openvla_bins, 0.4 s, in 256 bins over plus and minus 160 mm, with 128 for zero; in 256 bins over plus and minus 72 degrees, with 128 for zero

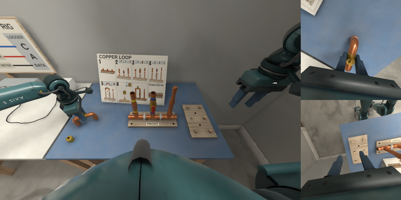R 326 12 359, -2 70 71, -100 2 -5, 52. L -350 85 526, 0 69 72, 42 66 -63, 25. Base. Head -4 46. Camera 502, 0 -69 -72

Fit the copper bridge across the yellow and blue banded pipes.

128 128 128 128 128 128 120 144 84 82 128 133 134 0 128 128 128 128 128
